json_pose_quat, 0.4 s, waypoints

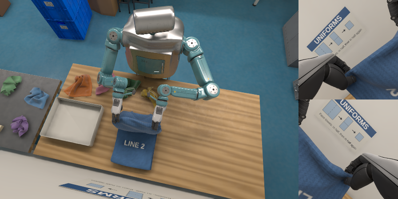R 586 -113 1046, 48 -1 -88, 88 -1 48, 3, tips 9 40 123, 22 55 125, 6 60 127. L 586 112 1047, 48 0 -88, -88 0 -48, 3, tips 22 -38 123, 22 -58 126, 6 -55 125. Base. Camera 786 126 1982, -36 -8 -93, -19 98 -1
{"right": {"position": [0.586, -0.113, 1.046], "rotation": [0.178, 0.687, 0.682, 0.174], "gripper": 0.003, "thumb": [0.009, 0.040, 0.123], "index": [0.022, 0.055, 0.125], "middle": [0.006, 0.060, 0.127]}, "left": {"position": [0.586, 0.112, 1.047], "rotation": [0.175, -0.684, 0.687, -0.175], "gripper": 0.003, "thumb": [0.022, -0.038, 0.123], "index": [0.022, -0.058, 0.126], "middle": [0.006, -0.055, 0.125]}, "base": [0.000, 0.000, 0.000]}

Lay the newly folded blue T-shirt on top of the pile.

{"right": {"position": [0.710, -0.115, 0.945], "gripper": 0.000, "thumb": [0.020, 0.077, 0.102], "index": [0.019, 0.029, 0.111], "middle": [0.005, 0.042, 0.117]}, "left": {"position": [0.711, 0.111, 0.946], "gripper": 0.000, "thumb": [0.021, -0.075, 0.102], "index": [0.019, -0.028, 0.111], "middle": [0.004, -0.043, 0.118]}}
